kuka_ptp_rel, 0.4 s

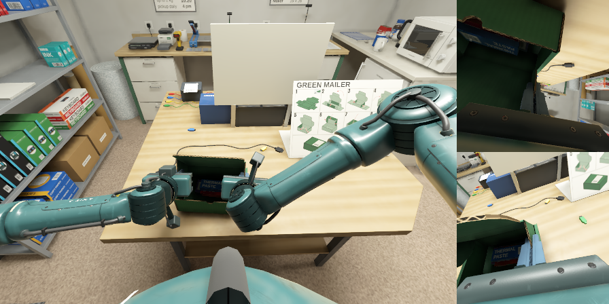R joints 91 13 -125 116 -157 89 128, 473 -47 126, 83 -6 -55, -9 -100 -2, 2. L joints 54 47 -86 125 0 -76 88, 487 145 125, 84 -4 -54, 2 100 -3, 2. Torso joints 477. Base. Head 0 43. Camera 112 0 561, 73 0 -68, 0 -100 0

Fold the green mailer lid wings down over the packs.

R: PTP_REL {A1 -0.94, A2 -0.86, A3 -1.09, A4 -0.24, A5 -2.13, A6 1.61, A7 1.21}
R: GRIP(0.0)
L: PTP_REL {A1 -2.12, A2 0.03, A3 0.27, A4 -0.03, A5 -3.84, A6 0.33, A7 0.43}
L: GRIP(0.0)
SET_torso({t1 0.9})
